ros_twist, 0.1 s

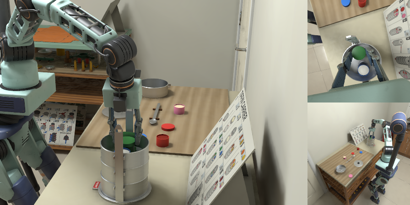R 503 -341 1009, 0 28 -96, 100 2 1, 50. Base. Camera 748 -1457 1552, -14 92 -36, 99 16 2

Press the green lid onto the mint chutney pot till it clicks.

twist: {linear: {x: 0.006, y: -0.008, z: 0.060}, angular: {x: 0.00, y: 0.00, z: 0.00}}
gripper: {position: 0.065}
cmd_vel: {linear: {x: 0.000, y: 0.000}, angular: {z: 0.00}}
